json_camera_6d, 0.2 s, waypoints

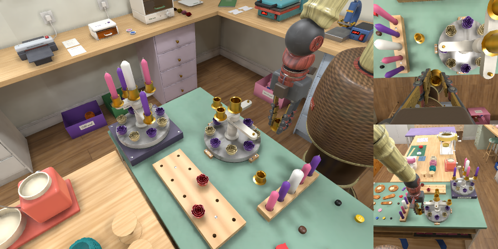R 295 -4 699, 7 72 69, -57 -54 62, 28. Camera 639, -7 -71 -70
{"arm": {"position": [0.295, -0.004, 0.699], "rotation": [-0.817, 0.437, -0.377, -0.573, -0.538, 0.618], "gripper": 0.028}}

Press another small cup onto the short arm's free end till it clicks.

{"arm": {"position": [0.265, -0.051, 0.690], "rotation": [-0.817, 0.442, -0.371, -0.573, -0.543, 0.614], "gripper": 0.019}}
